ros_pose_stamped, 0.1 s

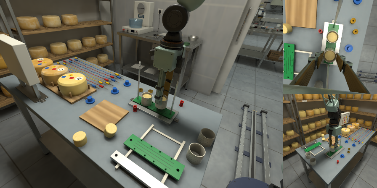R 748 187 104, 1 0 -100, 0 -100 0, 56. Base. Camera 529 717 496, 45 -70 -56, -82 -57 6
pose: {position: {x: 0.7477, y: 0.1874, z: 0.1040}, orientation: {x: 1.000, y: 0.002, z: 0.003, w: 0.000}}
gripper: {position: 0.0560}
base: {forward: 0.0000, left: 0.0000, turn_left: 0.000}

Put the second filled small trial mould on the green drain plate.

pose: {position: {x: 0.7478, y: 0.1874, z: 0.1020}, orientation: {x: 1.000, y: 0.002, z: 0.003, w: 0.000}}
gripper: {position: 0.0528}
base: {forward: 0.0000, left: -0.0001, turn_left: 0.000}
